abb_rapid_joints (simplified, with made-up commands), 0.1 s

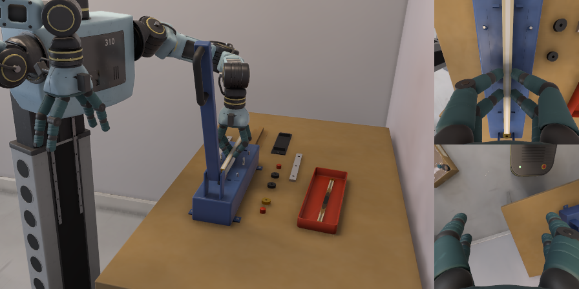R joints -3 119 24 132 -55 84 137, 329 -262 304, 0 0 -100, 0 100 0, 112, tips 19 -66 131, 19 66 131, -19 66 131, -19 -66 131. L joints 46 63 -55 125 -108 97 74, 384 241 112, 0 1 -100, 94 33 0, 6, tips 19 12 130, 19 -11 131, -19 -10 131, -19 12 130. Torso joints 708. Base. Camera 1034 -813 640, -51 77 -38, 82 57 3
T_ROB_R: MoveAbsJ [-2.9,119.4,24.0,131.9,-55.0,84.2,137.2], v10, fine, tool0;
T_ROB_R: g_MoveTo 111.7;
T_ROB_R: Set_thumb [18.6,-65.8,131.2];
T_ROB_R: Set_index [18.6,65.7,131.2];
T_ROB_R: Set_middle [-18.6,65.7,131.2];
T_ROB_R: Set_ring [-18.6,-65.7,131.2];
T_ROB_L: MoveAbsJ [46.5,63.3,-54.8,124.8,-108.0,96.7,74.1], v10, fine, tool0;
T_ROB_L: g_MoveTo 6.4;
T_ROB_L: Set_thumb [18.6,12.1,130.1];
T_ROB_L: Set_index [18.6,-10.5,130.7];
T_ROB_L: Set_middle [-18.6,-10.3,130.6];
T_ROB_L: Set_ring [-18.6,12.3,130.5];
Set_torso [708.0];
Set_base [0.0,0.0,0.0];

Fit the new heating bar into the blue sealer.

T_ROB_L: MoveAbsJ [46.0,63.3,-55.2,124.6,-108.6,96.1,73.9], v30, fine, tool0;
T_ROB_L: g_MoveTo 0.0;
T_ROB_L: Set_thumb [18.6,3.4,126.5];
T_ROB_L: Set_index [18.6,4.2,124.0];
T_ROB_L: Set_middle [-18.6,4.4,123.9];
T_ROB_L: Set_ring [-18.6,-1.9,123.6];
